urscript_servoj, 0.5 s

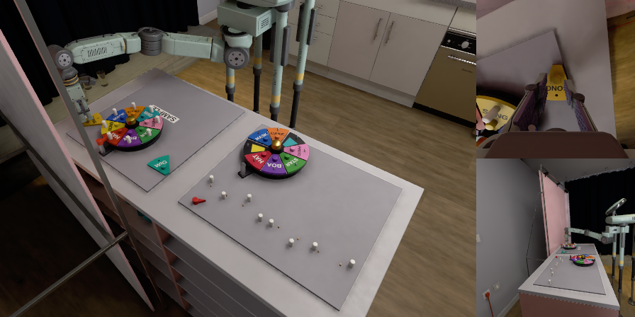R joints 53 101 -84 51 95 -101 19, 820 -298 57, 0 0 -100, -34 -94 0, 30. Torso joints 600. Base. Camera 1250 801 855, -54 -43 -72, -61 79 -1
servoj([0.9195, 1.7566, -1.4637, 0.8888, 1.6525, -1.7695, 0.3335])
rq_move(190)
set_torso([0.600])
set_base([0.000, 0.000, 0.0000])

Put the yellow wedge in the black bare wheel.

servoj([0.9295, 1.7264, -1.4668, 0.9092, 1.6341, -1.7472, 0.3431])
rq_move(254)
